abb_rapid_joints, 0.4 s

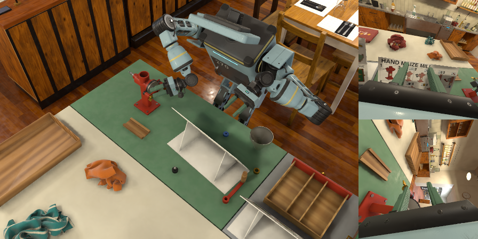R joints 151 8 -130 114 -125 101 39, 568 -155 230, 80 -56 -24, 29 0 96, 44. L joints 108 72 -47 137 -120 74 54, 503 279 364, 90 -17 -40, -18 -98 1, 49. Torso joints 397. Base. Camera 1407 794 1501, -48 -44 -76, -67 74 0
T_ROB_R: MoveAbsJ [150.9,7.7,-130.3,113.9,-125.5,101.5,38.7], vmax, fine, tool0;
T_ROB_R: g_MoveTo 43.8;
T_ROB_L: MoveAbsJ [107.6,71.9,-47.0,136.6,-120.4,73.8,54.1], vmax, fine, tool0;
T_ROB_L: g_MoveTo 48.6;
Set_torso [396.9];
Set_base [0.0,0.0,0.0];

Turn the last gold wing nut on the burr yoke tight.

T_ROB_R: MoveAbsJ [147.8,6.6,-131.7,113.3,-126.9,102.0,41.1], vmax, fine, tool0;
T_ROB_R: g_MoveTo 44.0;
T_ROB_L: MoveAbsJ [107.6,71.7,-47.0,136.5,-120.5,74.0,54.1], vmax, fine, tool0;
